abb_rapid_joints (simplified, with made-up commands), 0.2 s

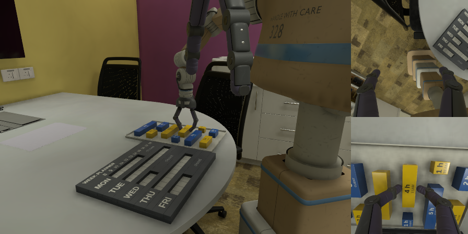R joints 78 86 -124 104 -44 -11 -39, 197 -527 32, 0 0 -100, -79 61 0, 32, tips 0 -25 146, 0 24 147. L joints 128 25 -103 107 -84 33 -101, 358 197 369, 0 0 -100, 0 -100 0, 126, tips 0 75 146, 0 -74 147. Torso joints 545. Base. Camera 454 455 399, -20 -93 -30, -98 21 -1
T_ROB_R: MoveAbsJ [78.3,85.8,-124.4,103.6,-44.1,-10.9,-38.6], v10, fine, tool0;
T_ROB_R: g_MoveTo 31.6;
T_ROB_R: Set_thumb [0.0,-24.5,146.0];
T_ROB_R: Set_index [0.0,23.6,146.8];
T_ROB_L: MoveAbsJ [127.6,25.1,-103.2,106.6,-83.7,32.7,-100.6], v10, fine, tool0;
T_ROB_L: g_MoveTo 126.1;
T_ROB_L: Set_thumb [0.0,74.6,146.0];
T_ROB_L: Set_index [0.0,-74.0,146.6];
Set_torso [544.5];
Set_base [0.0,0.0,0.0];

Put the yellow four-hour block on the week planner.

T_ROB_R: g_MoveTo 12.2;
T_ROB_R: Set_thumb [0.0,-18.9,146.0];
T_ROB_R: Set_index [0.0,18.1,146.8];
